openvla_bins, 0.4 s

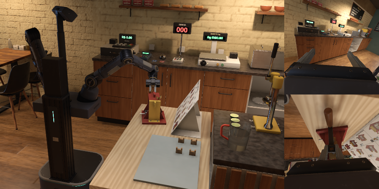R 81 -1 2113, -4 89 -45, 100 3 -2, 23. L -706 -300 2434, 75 -15 65, 67 18 -72, 110. Base. Camera 886, 3 -93 -36

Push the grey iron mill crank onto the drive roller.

127 132 130 123 119 127 0 128 128 128 128 128 128 255 128 128 128
